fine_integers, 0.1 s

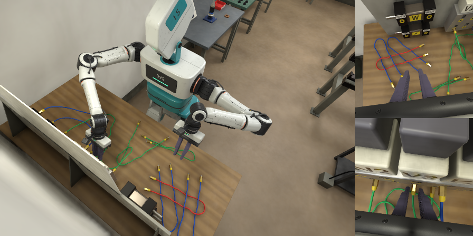R 602 -73 77, 33 0 -95, -1 -100 0, 26. L 400 301 240, 36 0 -93, 0 -100 0, 26. Base. Camera 767 444 1095, -51 -26 -82, -56 83 9
60185,-7340,7731,30981,-219,5180,2562,39998,30147,23958,30875,15,5763,2613,0,0,0

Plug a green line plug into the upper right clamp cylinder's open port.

58783,-7325,10513,30987,-215,5167,2562,39988,30146,23967,30876,15,5767,2613,23,1,1
